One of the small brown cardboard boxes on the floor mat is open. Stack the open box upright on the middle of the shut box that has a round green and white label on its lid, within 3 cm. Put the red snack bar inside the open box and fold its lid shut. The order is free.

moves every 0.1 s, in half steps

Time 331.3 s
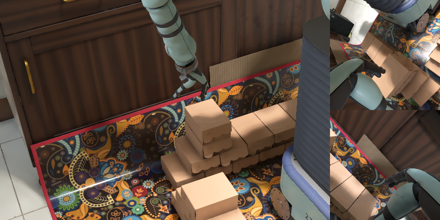C539 R602745602500600500458500591081t513490603i518589604m503590605e683704605 L504751576462592502414466462080t512510603i518412605m503410605e486634547

hold
hold
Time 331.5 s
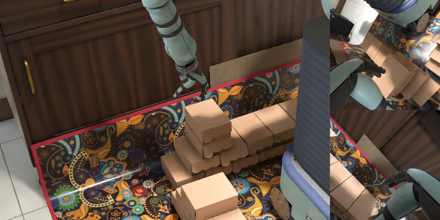C539 R602745602500600500458500591081t513490603i518589604m503590605e683704605 L504751576462592502414466462080t512510603i518412605m503410605e486634547

hold
hold
hold
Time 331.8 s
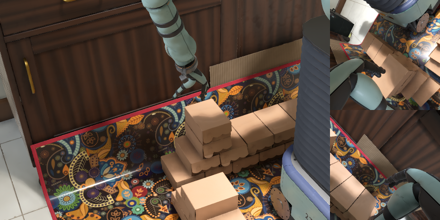C539 R602745602500600500458500591081t513490603i518589604m503590605e683704605 L504751576462592502414466462080t512510603i518412605m503410605e486634547

hold
hold
hold
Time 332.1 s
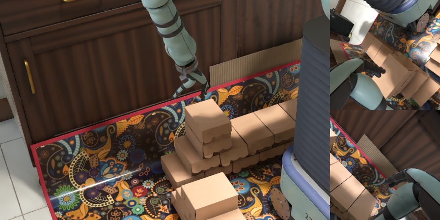C539 R602745602500600500458500591081t513490603i518589604m503590605e683704605 L504751576462592502414466462080t512510603i518412605m503410605e486634547

hold
hold
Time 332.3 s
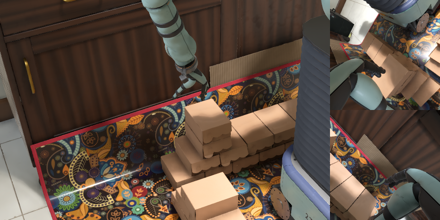C539 R602745602500600500458500591081t513490603i518589604m503590605e683704605 L504751576462592502414466462080t512510603i518412605m503410605e486634547

hold
hold
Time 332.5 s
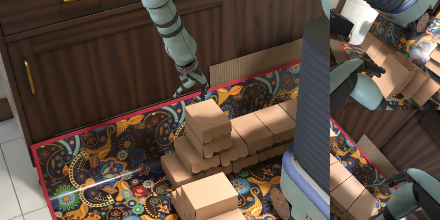C539 R602745602500600500458500591081t513490603i518589604m503590605e683704605 L504751576462592502414466462080t512510603i518412605m503410605e486634547

hold
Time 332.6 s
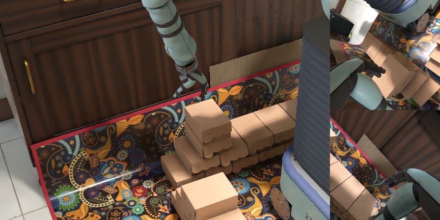C539 R602745602500600500458500591081t513490603i518589604m503590605e683704605 L504751576462592502414466462080t512510603i518412605m503410605e486634547

hold
hold
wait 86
done
